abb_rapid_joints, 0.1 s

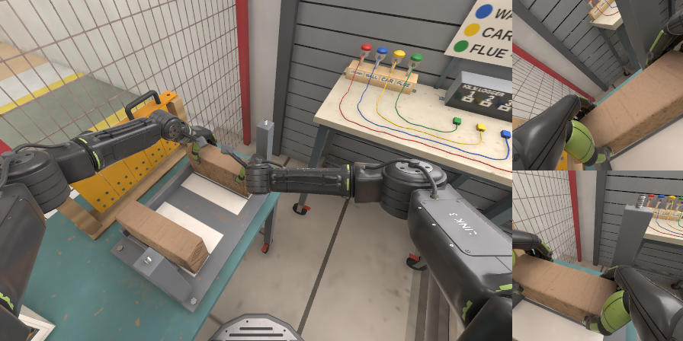R joints 68 13 -99 84 20 -64 134, 572 44 108, 25 46 -85, 87 -49 -1, 61, tips 16 11 125, 20 87 125, 3 88 126, -13 88 122, -28 87 110. L joints 74 31 -92 61 79 -37 3, 654 179 113, 1 3 -100, -87 50 1, 61, tips 16 -8 124, 22 -84 126, 4 -85 126, -13 -85 122, -28 -86 110. Torso joints 459. Base. Head 0 50. Camera 106 2 683, 64 0 -77, 0 -100 0
T_ROB_R: MoveAbsJ [68.0,13.3,-99.2,83.6,20.2,-64.0,133.9], vmax, fine, tool0;
T_ROB_R: g_MoveTo 61.2;
T_ROB_R: Set_thumb [15.6,11.2,124.6];
T_ROB_R: Set_index [20.3,87.0,125.3];
T_ROB_R: Set_middle [3.2,87.8,125.5];
T_ROB_R: Set_ring [-13.0,88.1,121.5];
T_ROB_R: Set_little [-27.5,87.5,109.8];
T_ROB_L: MoveAbsJ [73.6,30.7,-92.0,60.5,78.6,-37.3,2.6], vmax, fine, tool0;
T_ROB_L: g_MoveTo 61.3;
T_ROB_L: Set_thumb [15.7,-8.3,124.5];
T_ROB_L: Set_index [22.0,-84.3,125.8];
T_ROB_L: Set_middle [4.3,-84.9,125.9];
T_ROB_L: Set_ring [-12.7,-85.0,121.9];
T_ROB_L: Set_little [-27.7,-85.9,109.6];
Set_torso [459.0];
Set_base [0.0,0.0,0.0];
Set_head [0.0,49.9];

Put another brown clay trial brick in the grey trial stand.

T_ROB_R: MoveAbsJ [67.6,13.5,-99.0,83.4,19.7,-63.4,133.5], vmax, fine, tool0;
T_ROB_R: g_MoveTo 46.2;
T_ROB_R: Set_thumb [18.1,47.6,115.7];
T_ROB_R: Set_index [20.9,65.6,122.7];
T_ROB_R: Set_middle [4.2,74.4,123.3];
T_ROB_R: Set_ring [-12.4,82.0,121.3];
T_ROB_R: Set_little [-27.7,88.4,109.8];
T_ROB_L: MoveAbsJ [73.6,30.5,-92.1,60.3,78.1,-37.2,3.3], vmax, fine, tool0;
T_ROB_L: g_MoveTo 46.7;
T_ROB_L: Set_thumb [17.5,-46.3,116.4];
T_ROB_L: Set_index [20.8,-62.8,122.6];
T_ROB_L: Set_middle [4.3,-71.4,123.5];
T_ROB_L: Set_ring [-12.4,-78.6,120.9];
T_ROB_L: Set_little [-27.7,-85.8,109.7];
